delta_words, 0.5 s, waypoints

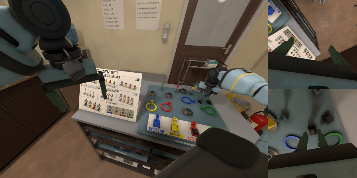R 505 448 494, 0 100 0, 81 0 -59, 30. L -154 196 206, 0 100 0, -89 0 -45, 110. Base. Camera 1357, 0 59 81, 100 0 0

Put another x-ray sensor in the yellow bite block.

R down 16 L right 0 B500500500
